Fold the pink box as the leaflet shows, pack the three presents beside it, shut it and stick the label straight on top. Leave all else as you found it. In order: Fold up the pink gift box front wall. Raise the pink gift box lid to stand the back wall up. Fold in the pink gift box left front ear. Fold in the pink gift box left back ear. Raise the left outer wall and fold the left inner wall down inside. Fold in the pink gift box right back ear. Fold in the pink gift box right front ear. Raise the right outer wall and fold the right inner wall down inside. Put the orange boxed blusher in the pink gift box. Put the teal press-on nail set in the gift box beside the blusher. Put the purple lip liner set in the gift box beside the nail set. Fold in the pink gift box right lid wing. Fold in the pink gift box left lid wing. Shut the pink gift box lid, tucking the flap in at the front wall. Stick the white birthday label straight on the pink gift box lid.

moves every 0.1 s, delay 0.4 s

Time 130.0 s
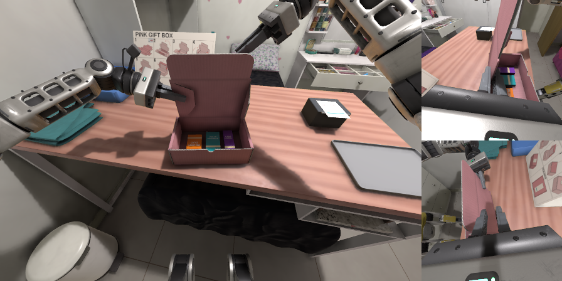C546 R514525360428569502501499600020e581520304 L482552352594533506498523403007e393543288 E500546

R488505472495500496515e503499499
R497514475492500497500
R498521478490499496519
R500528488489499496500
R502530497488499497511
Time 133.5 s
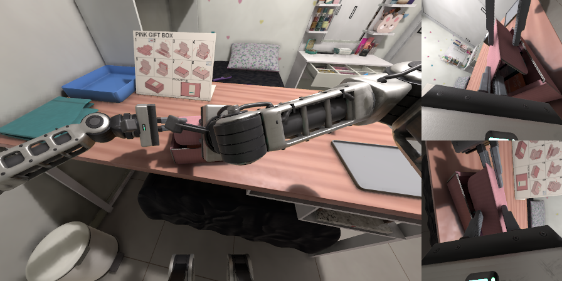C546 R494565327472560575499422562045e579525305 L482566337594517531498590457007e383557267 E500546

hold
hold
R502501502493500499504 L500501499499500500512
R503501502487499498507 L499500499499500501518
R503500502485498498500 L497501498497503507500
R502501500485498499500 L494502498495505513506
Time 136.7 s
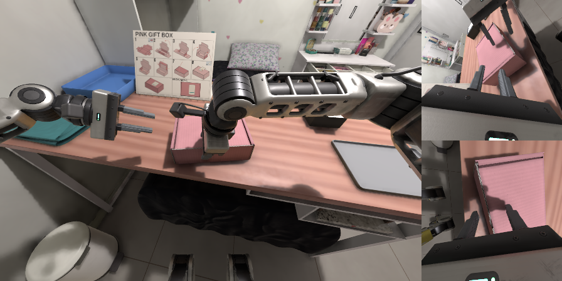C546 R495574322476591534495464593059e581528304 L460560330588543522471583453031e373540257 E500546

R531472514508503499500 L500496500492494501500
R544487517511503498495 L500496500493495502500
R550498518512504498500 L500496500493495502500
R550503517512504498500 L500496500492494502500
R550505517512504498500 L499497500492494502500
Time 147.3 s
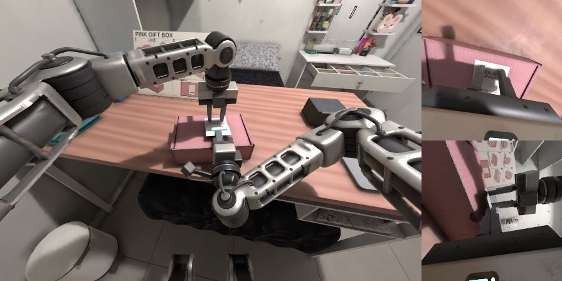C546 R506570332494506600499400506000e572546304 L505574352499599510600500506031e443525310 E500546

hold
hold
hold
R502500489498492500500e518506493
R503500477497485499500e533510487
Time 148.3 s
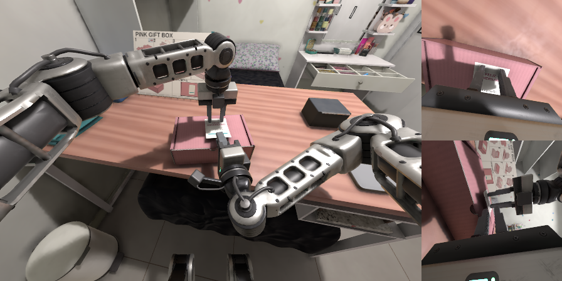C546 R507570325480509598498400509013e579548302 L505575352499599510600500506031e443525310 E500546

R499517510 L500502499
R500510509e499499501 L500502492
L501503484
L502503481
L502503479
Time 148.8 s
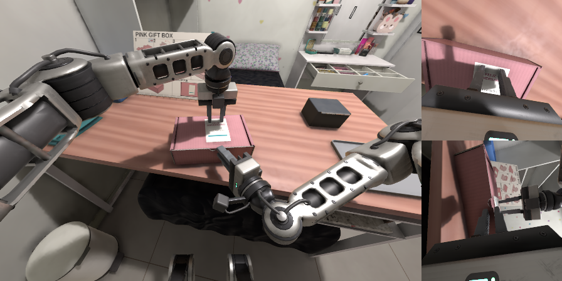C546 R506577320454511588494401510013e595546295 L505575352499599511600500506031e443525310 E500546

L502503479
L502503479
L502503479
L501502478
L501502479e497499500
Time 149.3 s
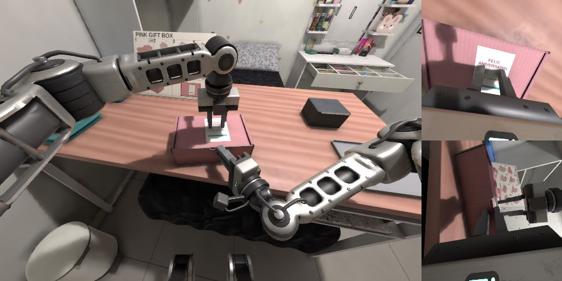C546 R506577320454510588495401509014e595545295 L505575343499599511600500507031e440526310 E500546

L502502481e498499500
Re499499501 L501502488e498499500
hold
hold
hold
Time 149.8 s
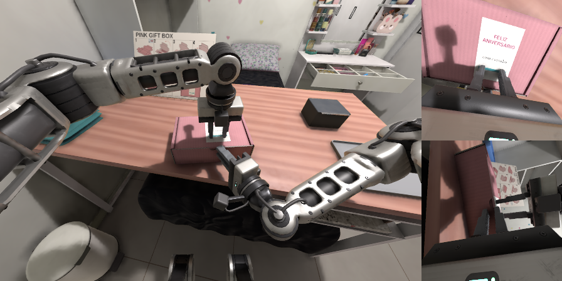C546 R506578321454510588495401509014e595546295 L506576332499599511600500506031e437527310 E500546

L500492501
R501506501 L499480501499501500512
R499505491 L492466500
R496505481498500499500 L482459496500500500522
R489499479499499500500 L468464492
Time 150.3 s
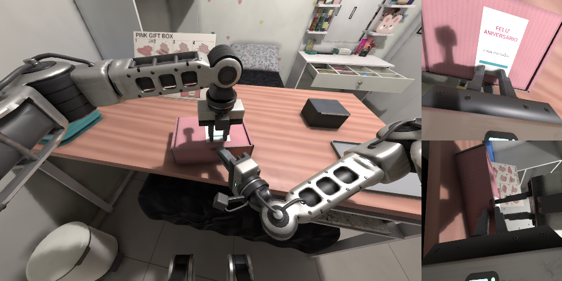C546 R506578321454510588495400509014e595545295 L506576330499599510600500506031e436526310 E500546

R484496480499499500524 L457474489500500500513e461487489
R480496482e477521505 L452481488e454481483
R480495483500500500540e478527500 L451483486500500500512e454483479
R481495483500500500523e479528496 L451483486e456491477
R483497486 L454485487e461493476
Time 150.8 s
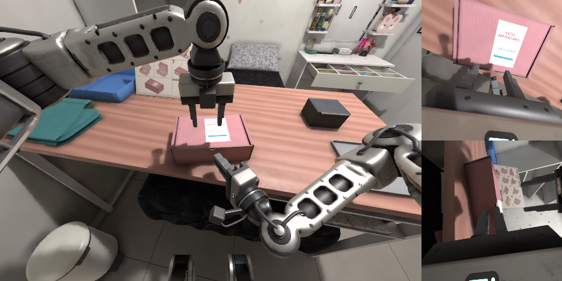C546 R502578312453512588494401511018e589551297 L493556327500599510600500506068e424517307 E500546

R490499492 L471491492e476494483
hold
R501500500
hold
hold
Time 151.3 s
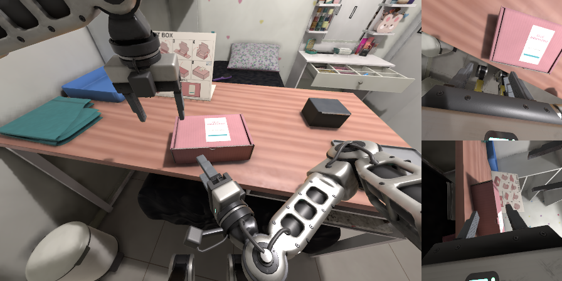C546 R493576304453513588494401511060e579561296 L470548320500599511600499506080e404512297 E500546

L500500500
hold
hold
hold
hold
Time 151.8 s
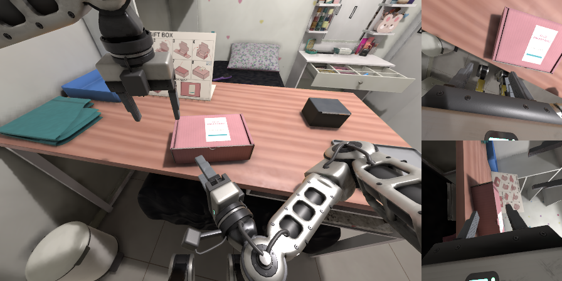C546 R493575304453512588494401511060e578562296 L469548320500599510600500506080e402511295 E500546

hold
hold
hold
hold
hold
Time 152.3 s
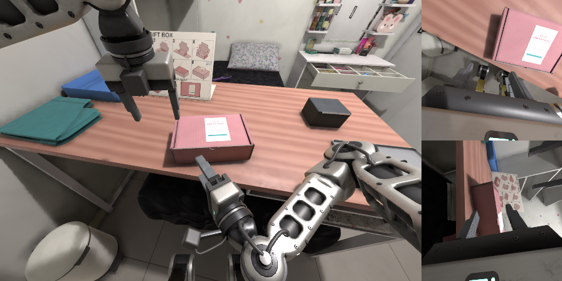C546 R493575304453512588494401511060e578562296 L469548320500599510600500506080e402511295 E500546

done
